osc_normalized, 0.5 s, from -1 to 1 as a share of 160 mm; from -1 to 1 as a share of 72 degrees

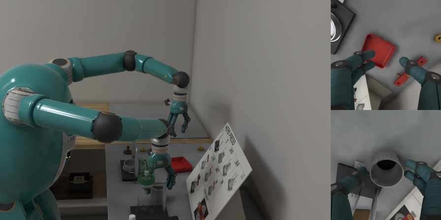R 495 -131 855, 1 0 -100, 82 57 1, 71, tips 0 -45 146, 12 43 147, -12 43 147. L 560 203 951, 0 1 -100, 71 71 0, 45, tips 0 34 145, 12 -28 146, -12 -28 146. Base. Camera 528 -1605 1655, -1 95 -32, 100 3 5

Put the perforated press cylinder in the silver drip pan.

[0.000, 0.000, 0.000, 0.000, 0.000, 0.000, 0.31, 0.000, 0.107, -0.015, 0.000, -0.095, -0.008, 0.000, -0.098, -0.008, 0.000, 0.000, 0.000, 0.000, 0.000, 0.000, 0.29, 0.000, -0.018, -0.003, 0.000, 0.000, -0.003, 0.000, 0.003, -0.003, 0.000, 0.000, 0.000]
